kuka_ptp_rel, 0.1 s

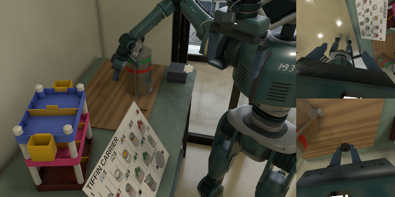R joints 48 118 -81 105 -98 44 54, 237 -659 189, 18 -30 -94, 83 56 -2, 28. L joints 153 10 -111 77 -29 100 -120, 352 16 586, 0 0 -100, 0 -100 0, 110. Torso joints 500. Base. Camera 889 318 916, -53 -60 -60, -74 67 -1

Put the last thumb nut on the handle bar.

R: PTP_REL {A1 0.72, A2 1.35, A3 0.41, A4 0.40, A5 2.57, A6 0.00, A7 -6.38}
R: GRIP(20.0)
